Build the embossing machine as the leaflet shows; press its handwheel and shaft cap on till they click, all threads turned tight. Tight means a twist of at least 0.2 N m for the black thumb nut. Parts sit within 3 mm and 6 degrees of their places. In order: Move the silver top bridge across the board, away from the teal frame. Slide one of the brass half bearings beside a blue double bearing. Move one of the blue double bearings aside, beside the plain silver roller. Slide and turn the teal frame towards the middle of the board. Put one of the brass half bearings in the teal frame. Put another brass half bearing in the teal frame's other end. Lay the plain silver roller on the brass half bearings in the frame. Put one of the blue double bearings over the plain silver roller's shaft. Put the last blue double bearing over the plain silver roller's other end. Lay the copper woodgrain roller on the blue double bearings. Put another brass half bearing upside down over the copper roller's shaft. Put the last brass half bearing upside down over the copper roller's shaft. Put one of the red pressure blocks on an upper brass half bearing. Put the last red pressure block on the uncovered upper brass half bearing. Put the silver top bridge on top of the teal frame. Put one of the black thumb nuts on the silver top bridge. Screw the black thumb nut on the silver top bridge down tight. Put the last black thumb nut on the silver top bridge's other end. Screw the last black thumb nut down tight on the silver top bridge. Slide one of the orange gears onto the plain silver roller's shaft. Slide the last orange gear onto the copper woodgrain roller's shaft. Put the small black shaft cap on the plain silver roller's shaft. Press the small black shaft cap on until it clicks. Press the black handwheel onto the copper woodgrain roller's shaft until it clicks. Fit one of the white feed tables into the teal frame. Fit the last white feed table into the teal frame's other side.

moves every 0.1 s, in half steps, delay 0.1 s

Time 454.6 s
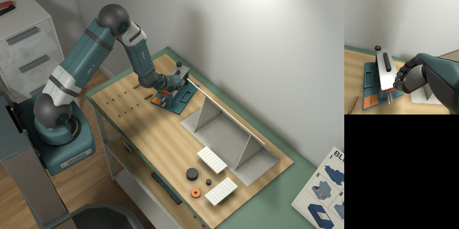C552 R495833547489593534595500531018t516528624i521561625m504562624e455701499

Rt500496500i500505500m500505500
Rt500492500i500512500m500510501
R500500500500500500500t500495500i500509500
Rt500498500m500505501
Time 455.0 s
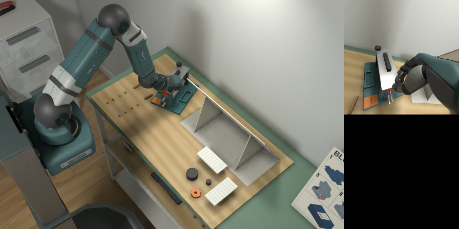C552 R495833547489593534595500531033t516522624i521570626m504570625e455701499

Ri500501500m500501500
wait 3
R500482500t500488500i500512500m500512500
R500468500496498501500
R498472498480482499500
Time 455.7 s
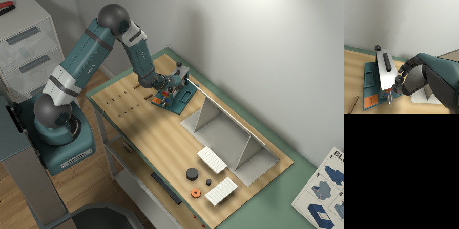C552 R495832547489593534595500531041t515519624i521575626m504575625e454700499

R495484495462464500500
R495490493453452500500m500501500
R495492493454448502500
R495492493458448505500
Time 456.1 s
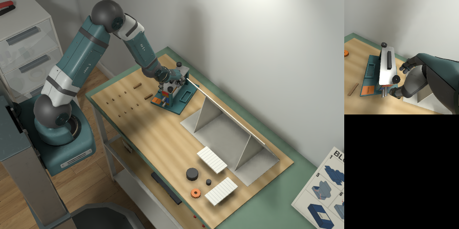C552 R494828545484598509586509550060t515510624i521584626m504584625e451695496

R497490494459446507500
R497490496461444509500
R497490496463442510500
R500492498466442514500
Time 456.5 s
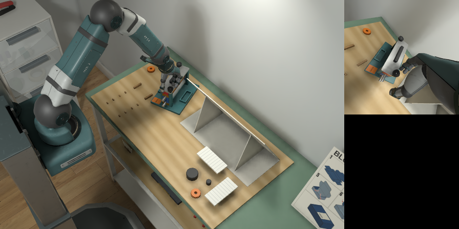C552 R493826543484595473560531574060t515509624i521584626m504584625e450695497

R500492498468442515500
R502494500470440517500
R502496498475444518500
R500500498484464513500
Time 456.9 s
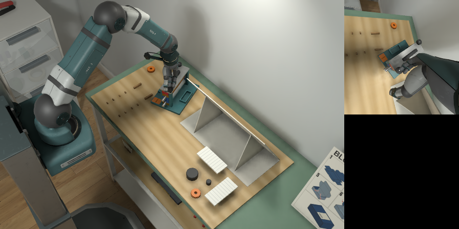C552 R493824541492584447521554582060t515509624i521584626m504584625e452700501

R500506500
R500514500
R500520500
hold
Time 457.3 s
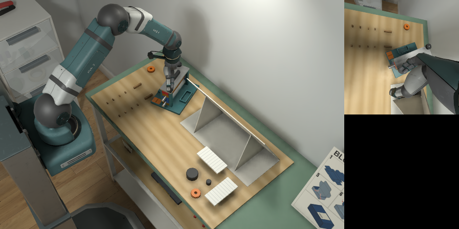C552 R494825541496580440505560580060t515509624i521583625m504584625e454704503

R499514496
Ri500505500m500503501
Ri500507500m500504501
R499510494498508502500i500508500m499505501
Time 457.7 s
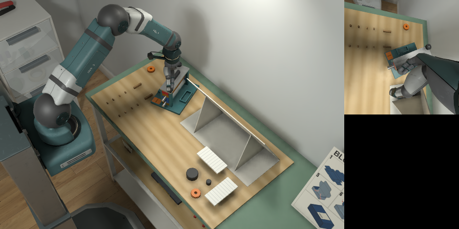C552 R494825542497580441505560580056t515509624i521579625m504581625e454704503

R493510497498548502500i500509500m499506501
R490510500498590502500i500509500m499506501
R488510504498610502500i500510500m500507501
R489510506498616502500i500511500
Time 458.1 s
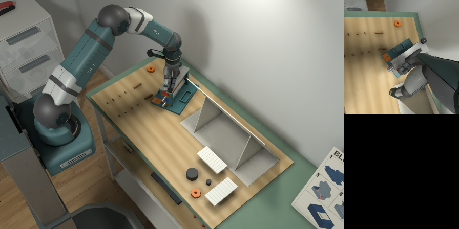C552 R492825542478580445530559575057t515509624i521580625m504582625e454704503

R491512510498616502500
R492512512498616502500i500512500m500507502
R496512513498614502500m500508502
R498512512498614502500i501513500
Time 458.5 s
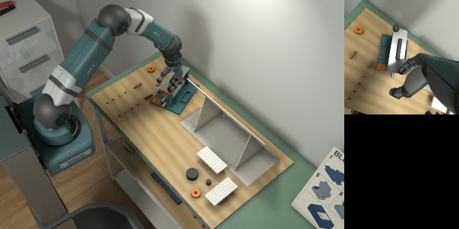C552 R489825545445580479575559529058t515509624i521581625m504582625e454703501

R500512514498614502500i501513500m500508502
R504512513498612502500i501514500m500508502
R506514513498610502500m500508501
R508514511498610502500m500508501
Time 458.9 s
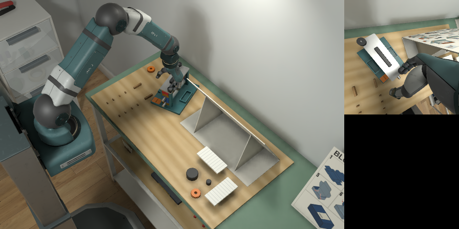C552 R490825550446580526573560466059t515509624i521582626m504584625e453701500

R512516508500610502500i501514499
R513516506500612500500i502514499
R513516504500612502500m501508501
R514516502500610502500
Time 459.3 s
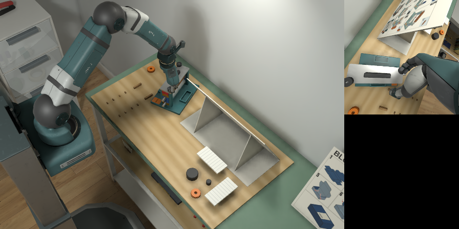C552 R493825553480580557527560425059t515509624i521583626m504584626e452700501

R514516500500610500500i502515498
R514514498500604500500m500507501
R510506496500566500500
R504496497m500506501
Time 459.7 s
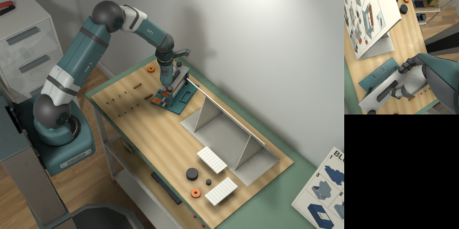C552 R497825552525580554466560427061t515509624i522585625m504586626e451700502

R502496498502506500500i501512499
R499498496502494500500i500508500m500502500
R494502501502456500500i500504500m500496499
R488504504500414500500i500502500m500494499
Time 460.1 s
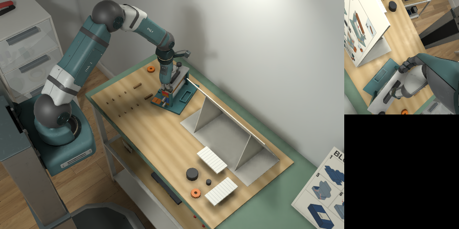C552 R498823552530580552460560431068t515509624i522593625m504591626e450700502

R488504504500392500500i500499500
R488504504502386500500i500498500
R488504500502386500500i500496501m500499500
R486502498502386500500i500495501
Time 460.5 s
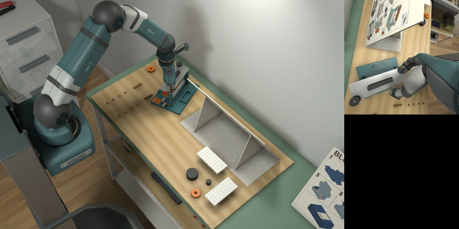C552 R494823553490580559513560421065t515509624i521592625m504585625e451699501

R487502496502386500500i500494501
R488502492502386500500i500495500
R492500487502386500500
R493500485502386500500
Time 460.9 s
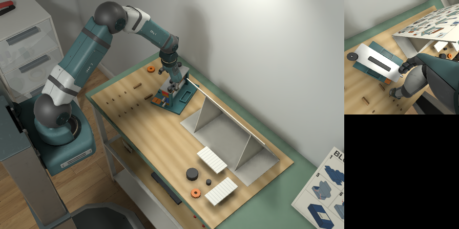C552 R490824551449580533567560456061t515509624i521586626m504585626e452700500

R495500485500384500500
R497500484500382500500
R502500486500382500500
R506500487500384500500
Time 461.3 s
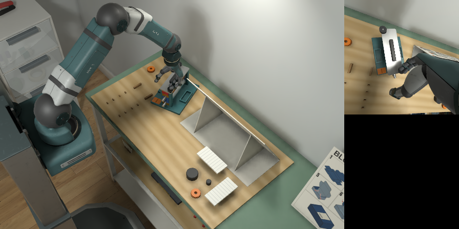C552 R488824546442580484577560521061t515509624i521585626m504585626e454701501

R508500487500382500500
R510500488500382500500
R513500492500382500500
R515500493500382500500
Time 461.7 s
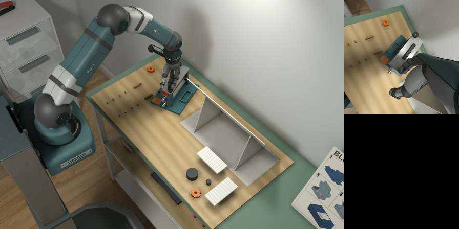C552 R491824542474580446535560572061t515509624i521585626m504585626e454703502

R516500497500380500500
R516500499500382500500
R515500504500380500500
R513500508500380500500
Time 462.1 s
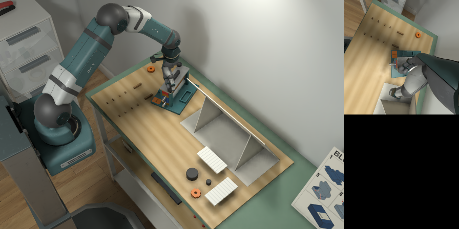C552 R496824541524580445468560573061t515509624i521585626m504585626e453703503

R512500510500382500500
R510500511500382500500
R506500513500382500500
R503500516500384500500
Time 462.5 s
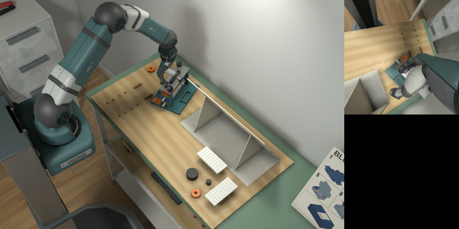C552 R500824544558580483424560523061t515509624i521585626m504585626e451702504

R499500516500384500500
R498500514500392500500
R497502509500430500500
R498504502500474500500
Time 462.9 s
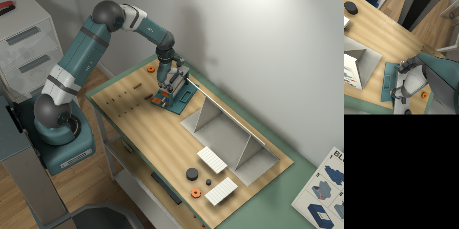C552 R500824549552580531431560460061t515509624i521585626m504585626e450700503

R500512500
R500518500
R502516502
hold
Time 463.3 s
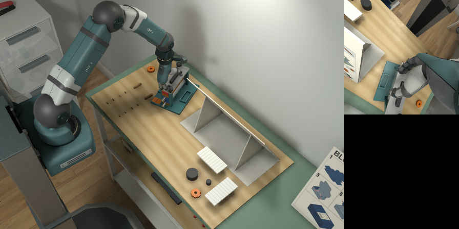C552 R499825550548580536436560452058t515509624i521581625m504583625e451701503

R505512503i500505500
Ri500506500m499504500
R505510503502508498500i500507500m499505501
R506510497502546498500i500508500
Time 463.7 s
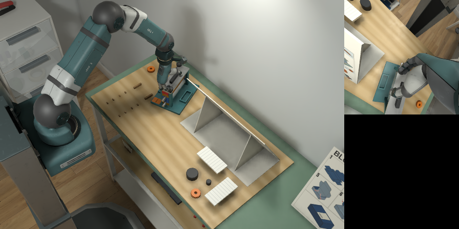C552 R499825550548580536436560452056t516509624i521580625m504581625e451701503

R507510493502590498500i500508500m499506501
R504510489502612500500i500509500
R502510488500618500500
R498512486500620500500i500509500m499506501
